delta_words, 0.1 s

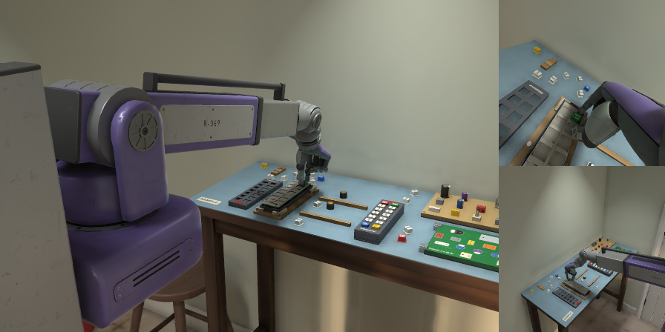R 136 515 1315, -17 99 1, 53 8 85, 8, tips 15 29 122, 15 68 122, 6 36 87, -9 31 78, -18 32 69. Base. Camera 559, -1 34 94, 100 3 0

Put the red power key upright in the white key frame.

R right 1 up 8 near 1 close 3t500502501i500500501m500500500r500500500l500500500 B500500500
